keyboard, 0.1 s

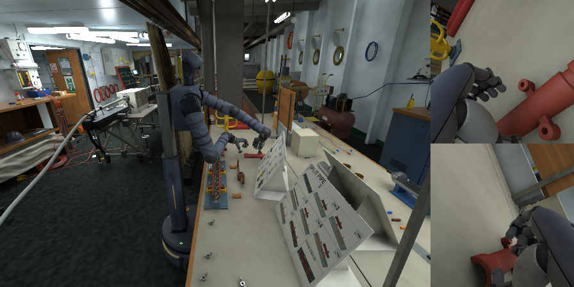R 213 659 1499, 46 88 -7, 69 -31 66, 28, tips 16 17 107, 16 77 107, 6 44 74, -10 40 66, -22 39 60. L 315 651 1471, -23 97 9, -9 7 -99, 64, tips 15 -7 124, 21 -86 125, 4 -86 125, -12 -87 122, -28 -89 109. Base. Camera 708, -1 37 93, 100 3 0

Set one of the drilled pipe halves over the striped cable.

R> d2 f6 L> d1 f6 x1
